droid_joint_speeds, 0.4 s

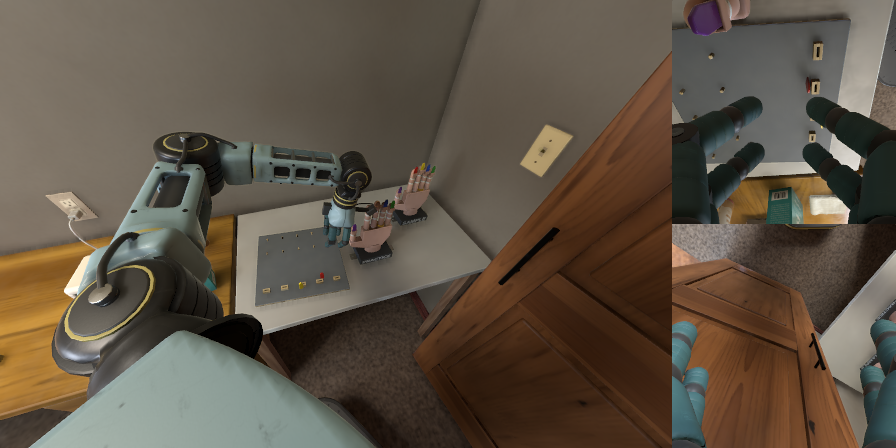R joints 161 25 -126 69 -34 115 126, 397 -189 605, 0 0 -100, 0 100 0, 112, tips 19 -66 131, 19 66 131, -19 66 131, -19 -66 131. L joints 95 62 -105 104 -92 91 -91, 437 323 167, -14 16 -98, -68 -73 -2, 28, tips 19 22 131, 19 -22 131, -19 -22 131, -19 22 131. Torso joints 709. Base. Head 39 46. Camera 116 52 651, 54 44 -71, 63 -78 0

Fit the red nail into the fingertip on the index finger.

[0.00, 0.00, 0.00, 0.00, 0.00, 0.00, 0.00, 0.00, 0.000, 0.000, 0.000, 0.000, 0.000, 0.000, 0.000, 0.000, 0.000, 0.000, 0.000, 0.000, -0.34, 0.38, -0.18, 0.34, -0.40, -0.52, -0.19, 0.75, 0.000, 0.000, 0.000, 0.000, 0.000, 0.000, 0.000, 0.000, 0.000, 0.000, 0.000, 0.000, 0.000, 0.000, 0.000, 0.000, 0.00, 0.00]
